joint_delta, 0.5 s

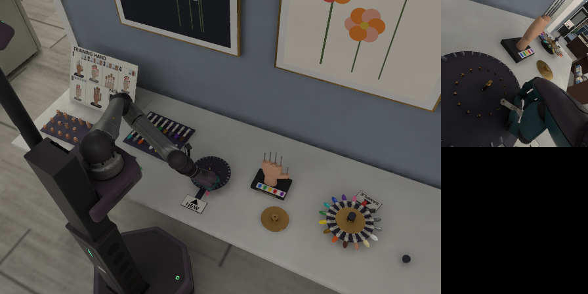R joints -34 109 -57 123 -25 -50 127, 347 -239 38, 0 0 -100, 49 -87 0, 6, tips 17 32 106, 18 60 108, 6 45 63, -10 43 56, -22 42 50. Torso joints 814. Base. Camera -384 -880 1501, 50 39 -78, 57 -82 -4

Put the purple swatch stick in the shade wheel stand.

R472433470536421524538501t500500500i500502500m500499506r500498504l500499503
